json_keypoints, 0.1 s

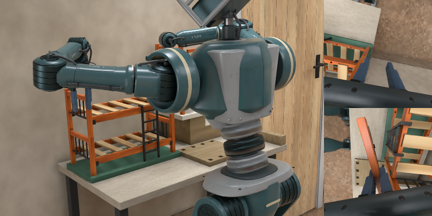R 449 -101 1074, -1 -1 -100, 94 33 -1, 11. L 449 286 1080, 1 1 -100, 0 100 1, 40. Base. Camera -863 927 1406, 78 -58 -23, -61 -79 -4
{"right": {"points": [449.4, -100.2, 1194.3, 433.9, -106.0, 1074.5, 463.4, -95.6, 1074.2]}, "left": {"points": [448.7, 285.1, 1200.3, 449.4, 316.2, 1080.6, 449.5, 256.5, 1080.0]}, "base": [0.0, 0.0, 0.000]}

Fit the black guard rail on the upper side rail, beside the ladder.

{"right": {"points": [460.7, -49.0, 1206.6, 450.0, -51.6, 1086.7, 469.6, -47.4, 1086.5]}, "left": {"points": [448.4, 285.3, 1200.1, 449.1, 316.3, 1080.4, 449.2, 256.6, 1079.8]}}
